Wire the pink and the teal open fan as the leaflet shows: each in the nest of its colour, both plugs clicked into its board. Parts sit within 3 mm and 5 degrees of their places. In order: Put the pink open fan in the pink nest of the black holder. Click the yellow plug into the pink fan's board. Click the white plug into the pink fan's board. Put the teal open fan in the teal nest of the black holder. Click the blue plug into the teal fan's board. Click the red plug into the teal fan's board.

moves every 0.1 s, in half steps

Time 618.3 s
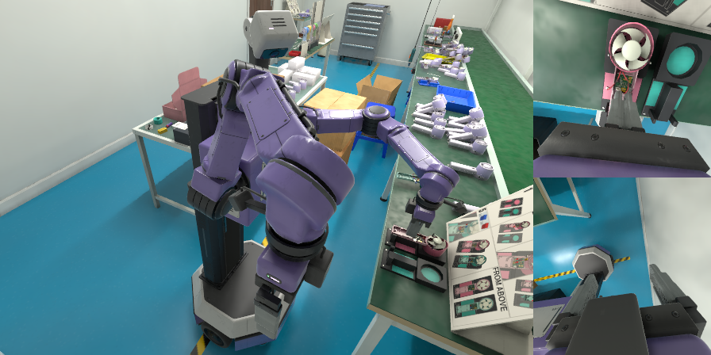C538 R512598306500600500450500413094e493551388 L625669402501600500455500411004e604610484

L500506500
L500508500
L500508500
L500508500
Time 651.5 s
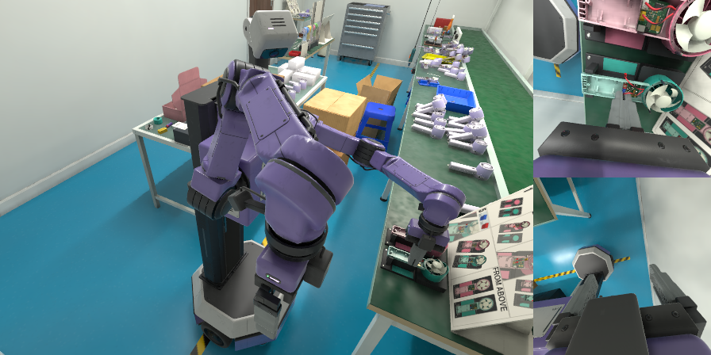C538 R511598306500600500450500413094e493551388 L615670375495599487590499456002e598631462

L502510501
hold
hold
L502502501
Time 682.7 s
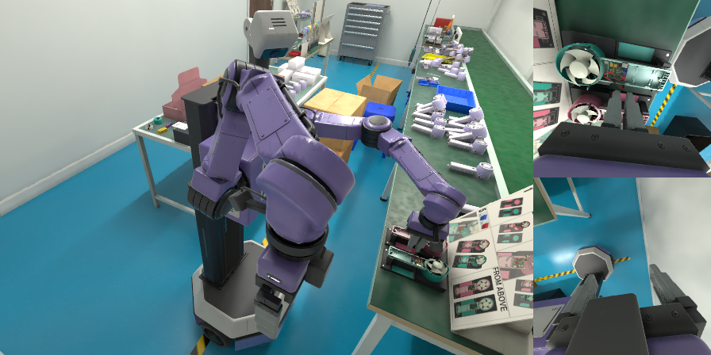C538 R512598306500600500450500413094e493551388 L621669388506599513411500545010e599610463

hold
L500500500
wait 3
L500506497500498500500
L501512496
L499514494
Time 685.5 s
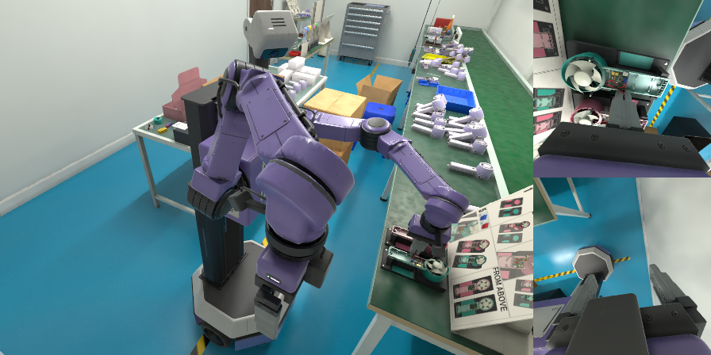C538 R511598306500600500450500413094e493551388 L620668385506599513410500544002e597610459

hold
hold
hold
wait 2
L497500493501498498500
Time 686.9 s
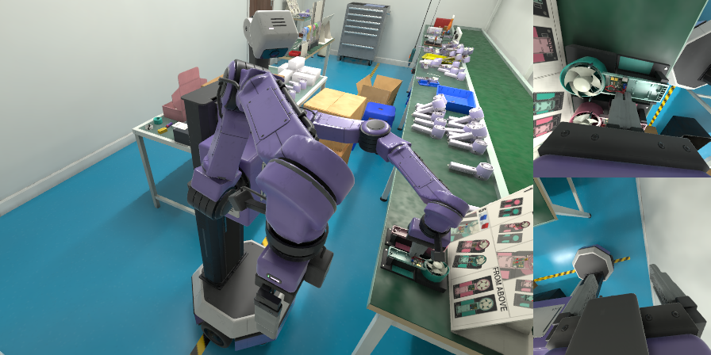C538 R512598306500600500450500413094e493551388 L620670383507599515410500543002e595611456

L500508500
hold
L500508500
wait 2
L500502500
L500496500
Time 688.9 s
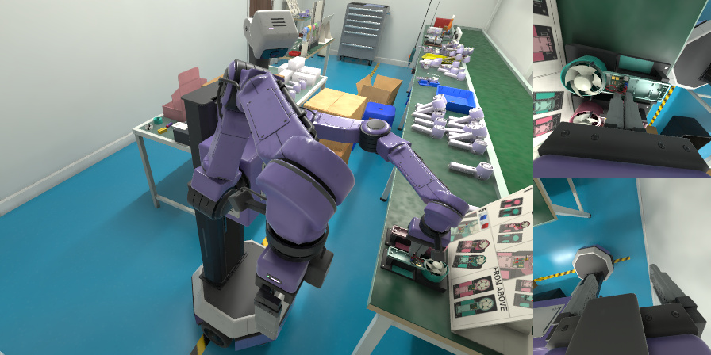C538 R512598306500600500450500413094e493551388 L620669384507599515410500544006e595611457

L501460516491492499510
L495454521477478498500
L484458526462464498520e543510606
L478460531450452499500e547532631
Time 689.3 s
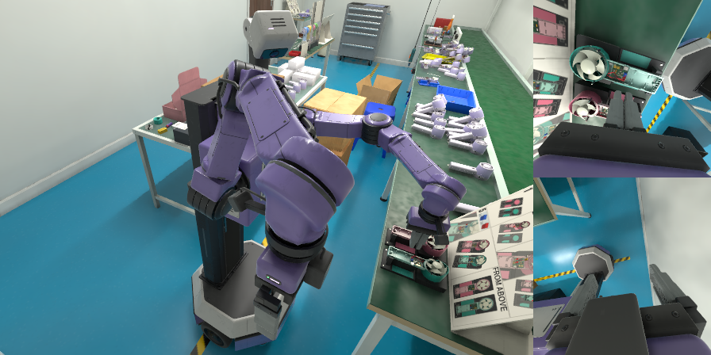C538 R511599306500600500450500413094e493551388 L619663387507600502405506532006e600609466

L474462533444448500530
L474462533441444500500
L474462530441444500518
L472464529441444500500
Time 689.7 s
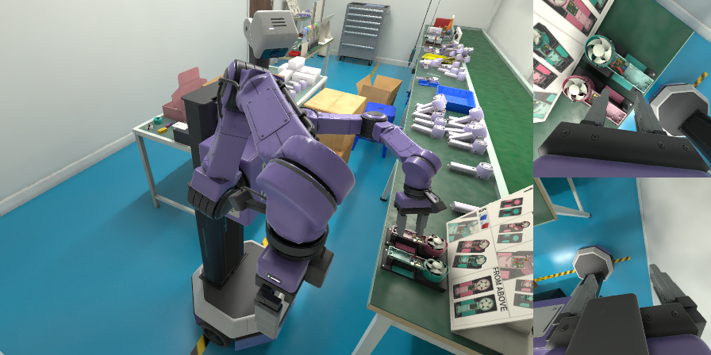C538 R512598306500600500450500413094e493551388 L615656392512595473401512498045e605616488

L473464528441444500509
L474464526442446498500
L475464524444448500505
L478468521451454500500
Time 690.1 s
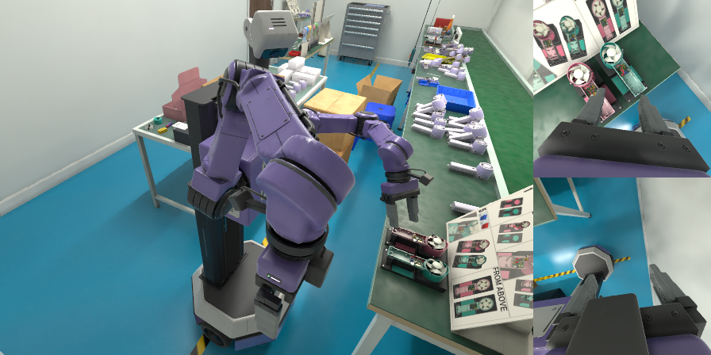C538 R512598306500600500450500413094e493551388 L611651397525582449406506465059e604624504

L483476517461464500500
L489484512476476500500
L494492505487488501500
L497498500494494501500
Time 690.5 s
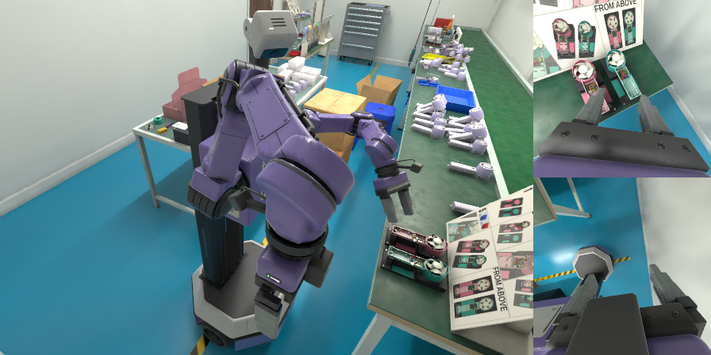C538 R512598306500600500450500413094e493551388 L609648398532575441412500452059e603626511

L498500499497498500504
hold
L500500500500500500497
Le500506500
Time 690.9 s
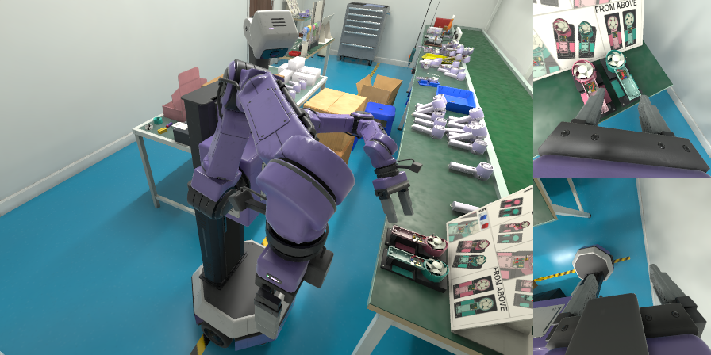C538 R512598306500600500450500413094e493551388 L609648398532574441412500452060e603627512

hold
hold
hold
hold
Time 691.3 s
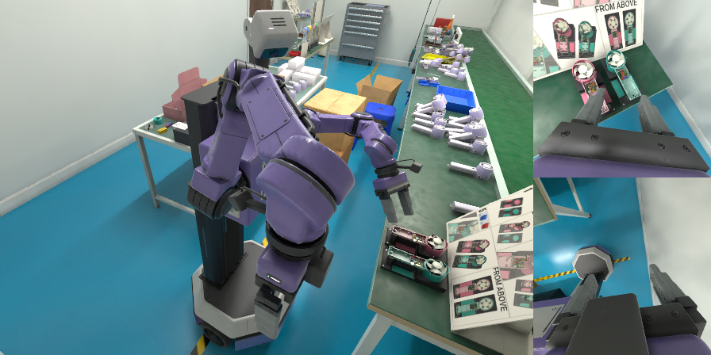C538 R512598306500600500450500413094e493550388 L609648398532574441412500452060e603627511

hold
hold
hold
hold
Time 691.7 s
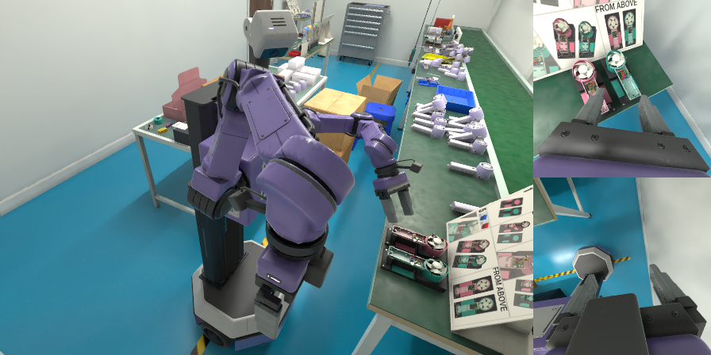C538 R512598306500600500450500413094e493550388 L609648398532574441412500452060e603627511

hold
hold
hold
hold
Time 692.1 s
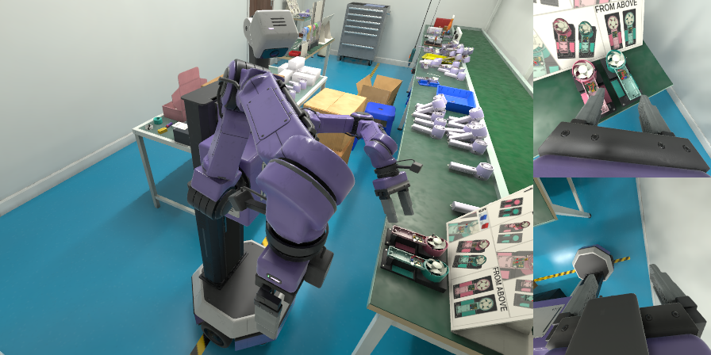C538 R512598306500600500450500413094e493550388 L609648398532574441412500452060e603627511

done
